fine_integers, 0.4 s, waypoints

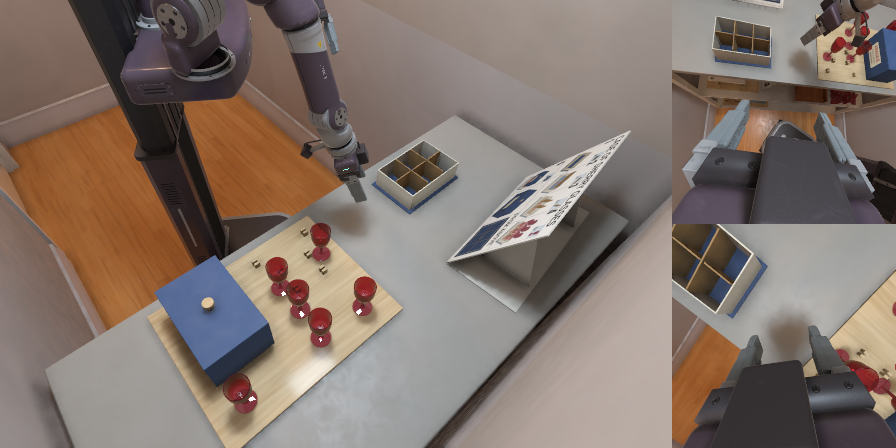R 380 -330 137, 34 -4 -94, -13 -99 0, 68. L 318 8 300, 22 -65 -73, -90 -43 11, 94. Base. Camera 226 -985 845, 9 61 -79, 99 -13 1
38043,-32964,13730,30680,-2038,5394,6790,31785,848,29968,21841,-13144,7687,9400,0,0,0

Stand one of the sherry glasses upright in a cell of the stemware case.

26252,-42738,14015,29071,-8316,4517,6790,31711,838,30067,21850,-13146,7701,9400,5,-8,4
